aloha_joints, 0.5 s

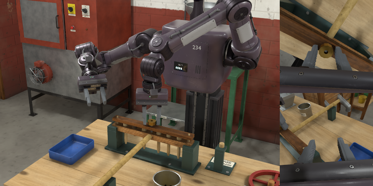R joints -2 60 19 126 -58 3 -108, 501 -219 1053, 63 64 -44, 71 -70 0, 48. L joints 141 0 -135 97 -39 46 -146, 471 0 1011, 0 0 -100, 45 -89 0, 37. Torso joints 688. Base. Camera 1561 558 1631, -81 -45 -38, -49 87 0
[2.462, -0.009, -2.362, 1.695, -0.678, 0.796, -2.540, 0.34, -0.036, 1.049, 0.326, 2.197, -1.016, 0.051, -1.892, 0.44, 0.688, 0.000, 0.000, 0.000]

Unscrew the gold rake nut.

[2.462, -0.008, -2.364, 1.694, -0.679, 0.798, -2.543, 0.00, -0.036, 1.049, 0.325, 2.197, -1.016, 0.051, -1.892, 0.44, 0.688, 0.000, 0.000, 0.000]
